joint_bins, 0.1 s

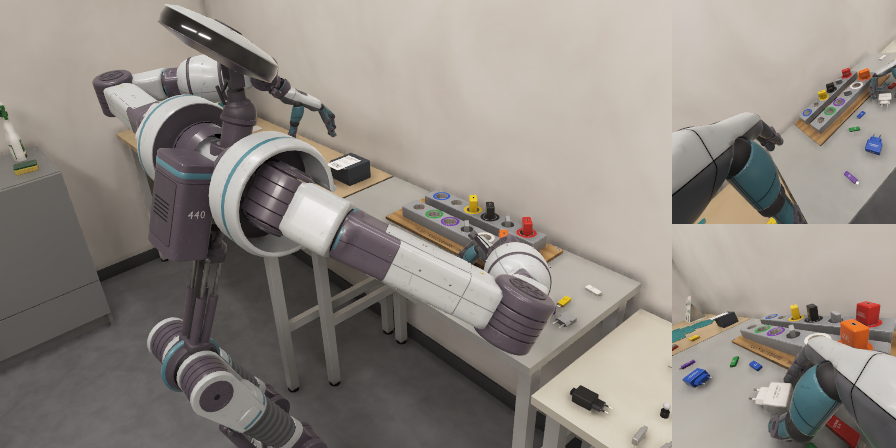R joints 69 54 -76 96 114 -30 -3, 647 -118 20, -31 64 -71, 90 44 0, 37, tips 21 19 153, 21 97 155, 9 55 93. L joints 67 95 -42 131 79 -58 28, 535 397 326, 0 0 -100, -97 26 0, 119, tips 22 14 152, 30 -130 154, 6 -130 154. Torso joints 497. Base. Camera -432 -1093 1008, 49 72 -50, 79 -61 -9

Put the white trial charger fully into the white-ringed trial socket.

128 128 128 128 128 128 128 77 128 130 128 128 126 128 128 128 128 128 128 128 128 128 128 128 255 128 128 128 128 128 128 128 128 128 128 128 128 128
